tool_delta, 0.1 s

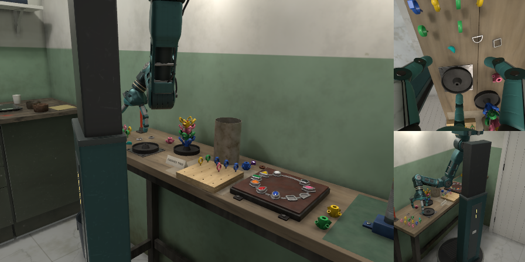R -248 314 1190, 1 100 0, 98 -1 20, 113, tips 0 -67 152, 55 32 153, -55 32 153. Base. Camera 1254, 1 27 96, 100 -3 0

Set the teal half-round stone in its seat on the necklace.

R509490506500523461482t500507500i490494500m510495500 B500500500
